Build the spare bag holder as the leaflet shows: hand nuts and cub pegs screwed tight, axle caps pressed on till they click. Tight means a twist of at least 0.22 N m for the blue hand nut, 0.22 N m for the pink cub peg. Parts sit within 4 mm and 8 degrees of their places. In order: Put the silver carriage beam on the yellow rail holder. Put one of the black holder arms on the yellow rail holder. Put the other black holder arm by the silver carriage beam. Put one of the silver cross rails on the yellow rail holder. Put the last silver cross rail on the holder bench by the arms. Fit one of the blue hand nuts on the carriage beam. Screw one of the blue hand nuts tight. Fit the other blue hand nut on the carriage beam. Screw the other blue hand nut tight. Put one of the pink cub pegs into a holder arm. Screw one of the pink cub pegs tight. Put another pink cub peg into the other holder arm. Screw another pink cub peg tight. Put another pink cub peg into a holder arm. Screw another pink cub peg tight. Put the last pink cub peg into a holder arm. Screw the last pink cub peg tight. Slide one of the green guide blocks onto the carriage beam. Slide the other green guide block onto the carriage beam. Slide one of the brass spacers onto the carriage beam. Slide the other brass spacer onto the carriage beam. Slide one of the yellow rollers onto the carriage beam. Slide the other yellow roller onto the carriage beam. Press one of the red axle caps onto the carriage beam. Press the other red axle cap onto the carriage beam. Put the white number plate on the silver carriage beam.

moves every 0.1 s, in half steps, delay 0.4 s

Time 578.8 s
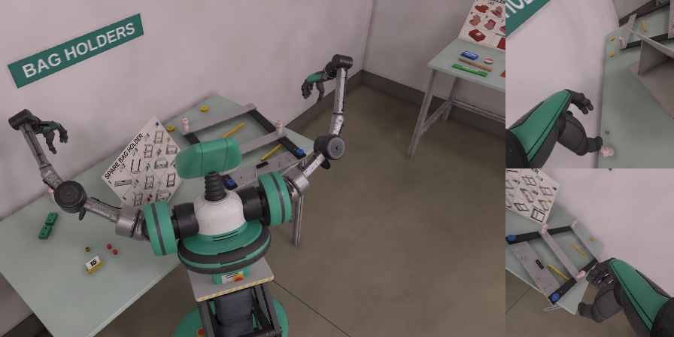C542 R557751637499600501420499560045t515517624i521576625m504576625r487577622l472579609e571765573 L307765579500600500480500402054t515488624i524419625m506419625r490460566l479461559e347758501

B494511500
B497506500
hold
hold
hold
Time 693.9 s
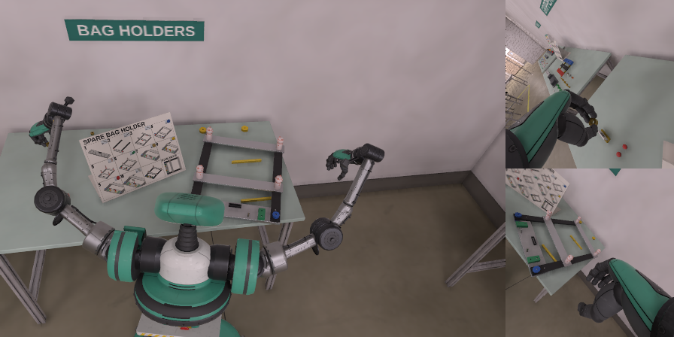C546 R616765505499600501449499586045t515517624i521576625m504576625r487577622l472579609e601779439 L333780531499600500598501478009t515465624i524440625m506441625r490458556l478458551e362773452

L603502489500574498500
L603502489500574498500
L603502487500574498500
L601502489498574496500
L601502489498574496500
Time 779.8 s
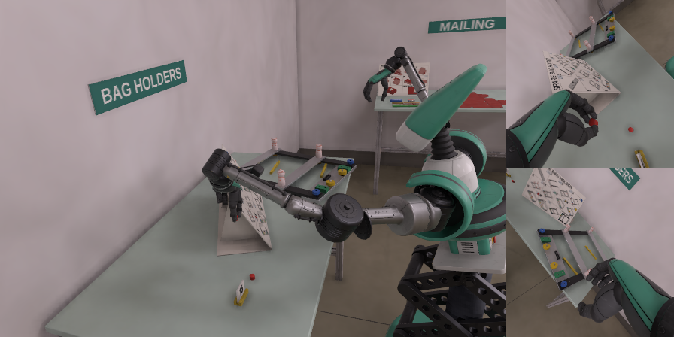C523 R638600671499600500400499500045t515517624i521576625m504576625r487577622l472579609e687614625 L478632482499600494489493401009t515466624i524442625m506442625r490458556l478458551e544617441

L564476589515500497500
L567488593512500496500e498512494
L568496594e499506498
L569500596
L570498598
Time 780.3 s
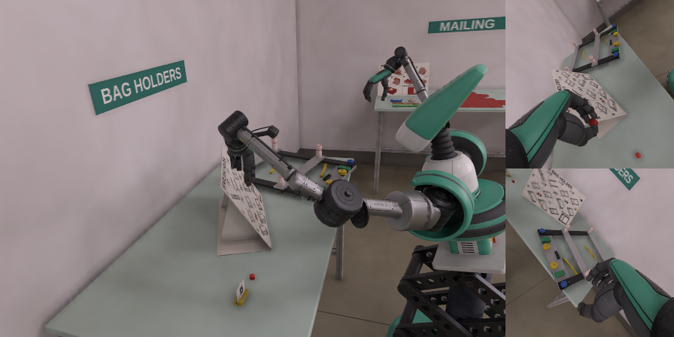C523 R638600671499600500400499500045t515517624i521576625m504576625r487577622l472579609e687614625 L491614499499600496488496401009t515466624i524442625m506442625r490458556l478458551e544611444

L569502596
L568500594e494494533
L568500594e495490538
L568498594e499484544
L569500596e498486553
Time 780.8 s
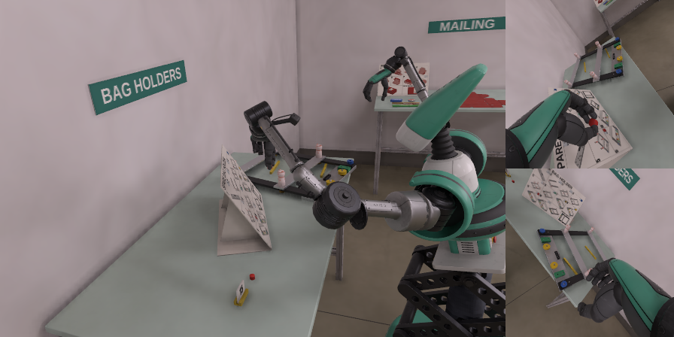C523 R638600671499600500400499500045t515517624i521576625m504576625r487577622l472579609e687614625 L509612523501600500488500401009t515466624i524442625m506442625r490458556l478458551e543613446

L567498597e502484555
L566500595
L568498594501500502500
L569500593
L568500594e516480569
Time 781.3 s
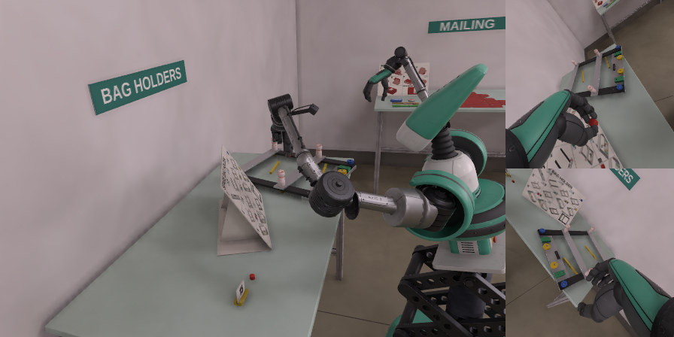C523 R638600671499600500400499500045t515517624i521576625m504576625r487577622l472579609e687614625 L528612550502600500488500401009t515466624i524442625m506442625r490458556l478458551e542609460

L568500594e521478573
L568498594e527478578
L569500596e534480581
L569502596
L568510594
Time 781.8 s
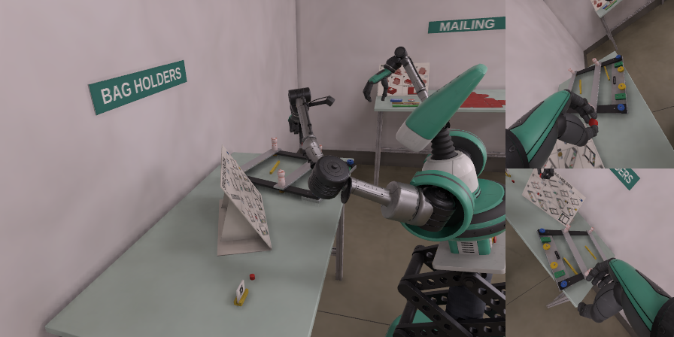C523 R638600671499600500400499500045t515517624i521576625m504576625r487577622l472579609e687614625 L544613571501600500488500401009t515466624i524442625m506442625r490458556l478458551e544605475

L567518593
L563534588
L557552582e540512562
L549570571e531514544
L539586556e518516529
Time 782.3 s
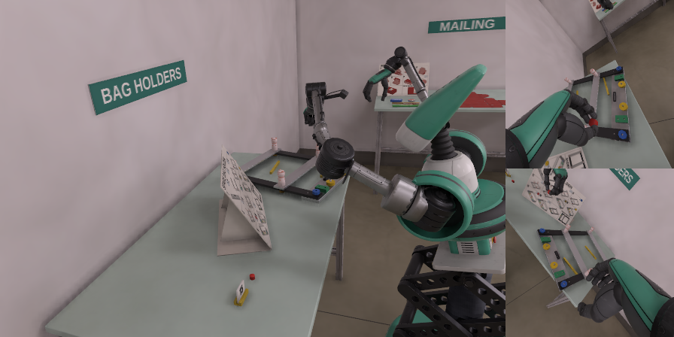C523 R638600671499600500400499500045t515517624i521576625m504576625r487577622l472579609e687614625 L563614598502600499488500401009t515466624i524442625m506442625r490458556l478458551e556601500

L527602539e501530519
L515610526e487540506
L506618513
L501616504
L502610499
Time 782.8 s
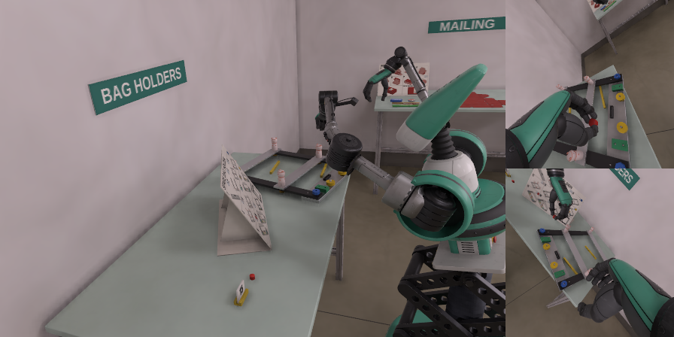C523 R638600671499600500400499500045t515517624i521576625m504576625r487577622l472579609e687614625 L576628615502600499488499401009t515466624i524442625m506442625r490458556l478458551e563604511

L501594497
L502576499
L500556500
L499538498
L499520498
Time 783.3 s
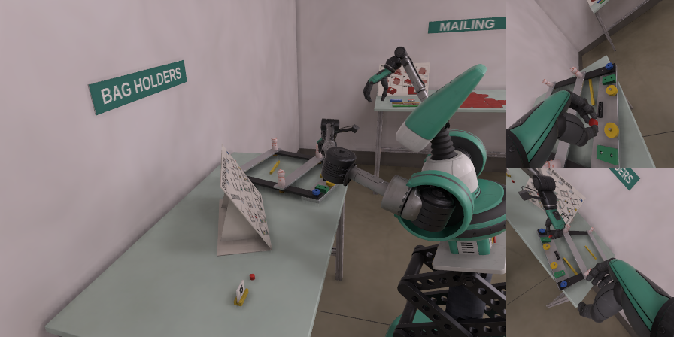C523 R638600671499600500400499500045t515517624i521576625m504576625r487577622l472579609e687614625 L579657618503600500489500401009t515466624i524442625m506442625r490458556l478458551e559615511

L500510500
L502506499
hold
hold
L500498500
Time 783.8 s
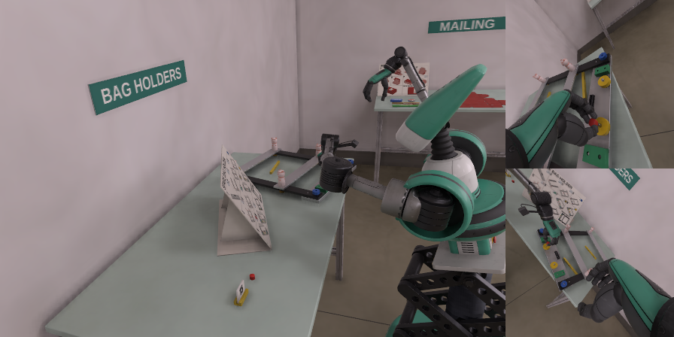C523 R638600671499600500400499500045t515517624i521576625m504576625r487577622l472579609e687614625 L579670618503600500489500401009t515466624i524442625m506442625r490458556l478458551e557622511

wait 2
L500504500501500497500
L497506499500500493500
L497508499
L500506500
L502506499
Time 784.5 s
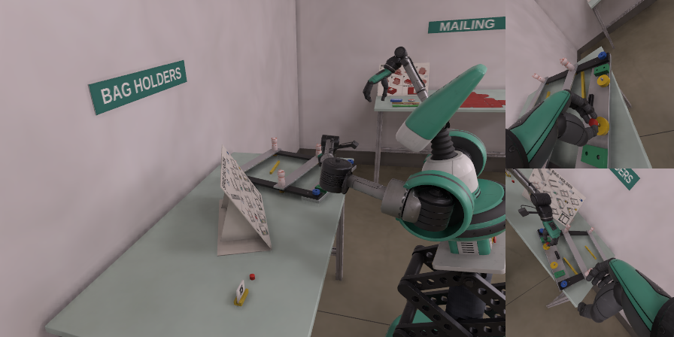C523 R638600671499600500400499500045t515517624i521576625m504576625r487577622l472579609e687614625 L579671618503600500489500401009t515466624i524442625m506442625r490458556l478458551e557622511

L502506499
L500506500i498506498m500505498r500499500
L500508500
hold
hold
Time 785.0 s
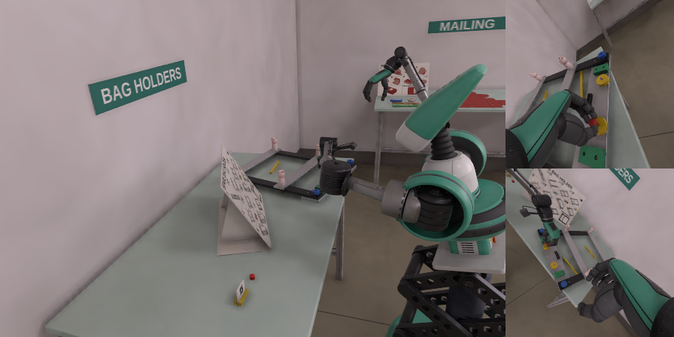C523 R638600671499600500400499500045t515517624i521576625m504576625r487577622l472579609e687614625 L579673618506600500489501401009t515466624i524442625m506442625r490458556l478458551e557624511

hold
L500500500t501487496i499507498m500506498
Lt502478492i498512496m500510496r500500501l500500501
L500502500t503474489i497514495m500513494
L500502500
